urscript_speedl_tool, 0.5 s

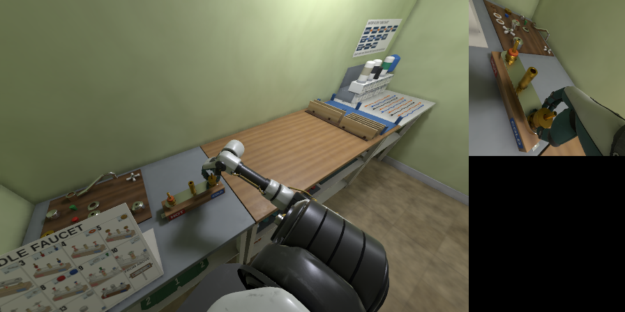R -106 588 487, 0 100 0, -92 0 39, 34, tips 15 22 124, 24 72 125, 7 71 125, -10 42 56, -22 42 51. Base. Head -48 42. Camera 689, 0 67 74, 100 0 0

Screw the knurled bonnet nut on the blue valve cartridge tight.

speedl(in_tool([-0.001, 0.000, 0.000, -0.01, 0.00, 1.89]), a=5)
rq_move(205)
set_thumb([0.000, 0.003, -0.001])
set_index([0.000, -0.002, 0.000])
set_middle([0.000, 0.000, 0.000])
set_ring([0.001, 0.003, -0.002])
set_little([0.000, 0.000, 0.000])
set_base([0.000, 0.000, 0.000])
set_head([0.00, 0.00])
